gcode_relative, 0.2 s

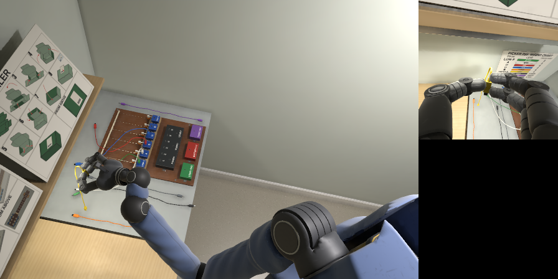R 555 -784 434, 59 -62 -51, -68 -72 9, 5, tips 0 -16 158, 15 12 160, -15 13 160. Base. Camera 505 -137 1557, -32 -45 -83, -90 42 12

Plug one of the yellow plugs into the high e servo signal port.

G91 G1 X-11.3 Y-5.3 Z7.0 A-0.4 B0.2 C-2.4 S0.0
